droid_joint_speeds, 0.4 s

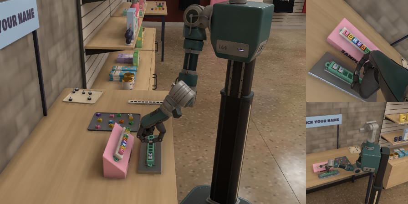R joints 13 -1 -24 105 -35 -108 67, 489 -111 61, -1 -1 -100, 53 -85 1, 3, tips 18 33 106, 20 58 108, 7 45 63, -11 43 57, -22 41 52. Torso joints 774. Base. Camera 1329 455 678, -76 -51 -41, -56 83 2

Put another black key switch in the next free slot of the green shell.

[0.04, -0.03, -0.02, -0.21, 0.02, 0.14, 0.08, 1.00, 0.000, 0.000, 0.000, 0.000, 0.000, 0.000, 0.000, 0.000, 0.000, 0.000, 0.000, 0.000, 0.000, 0.000, 0.000, 0.001, 0.000, 0.000, 0.000]
